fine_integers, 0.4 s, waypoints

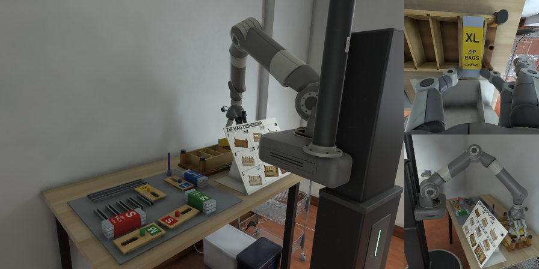R 651 -169 150, 4 -3 -100, 17 -99 3, 37, tips 0 -32 175, 30 99 175, 0 28 177, -30 106 172. Base. Camera -404 749 493, 81 -54 -24, -55 -84 2
65080,-16851,15045,30997,2589,544,3663,0,-3175,17518,3034,9882,17518,0,2818,17723,-3034,10559,17186,0,0,0

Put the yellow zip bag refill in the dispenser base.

65083,-16836,10261,30998,2583,595,2163,0,-927,16813,3034,9867,17527,0,-444,16425,-3034,10913,16917,-1,5,1
